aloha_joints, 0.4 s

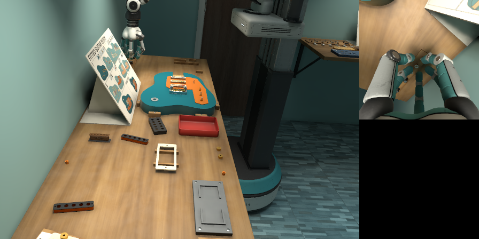R joints -7 58 74 1 47 31, 708 87 105, 1 2 -100, 91 -41 0, 34, tips 0 -30 147, 21 -7 147, 13 18 147, -14 19 147, -22 -7 147. Torso joints 830. Base. Camera 636 1629 600, -11 -87 -49, -99 9 7
[-0.125, 1.018, 1.286, 0.023, 0.821, 0.537, 0.22, 0.000, -0.030, 0.147, 0.021, -0.007, 0.147, 0.013, 0.018, 0.147, -0.014, 0.019, 0.147, -0.022, -0.007, 0.147, 0.830, 0.000, 0.000, 0.000]

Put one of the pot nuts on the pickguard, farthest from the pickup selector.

[-0.098, 1.151, 1.087, 0.000, 0.898, 0.315, 0.12, 0.000, -0.023, 0.147, 0.019, -0.007, 0.147, 0.011, 0.016, 0.147, -0.011, 0.016, 0.147, -0.019, -0.007, 0.147, 0.830, 0.000, 0.000, 0.000]
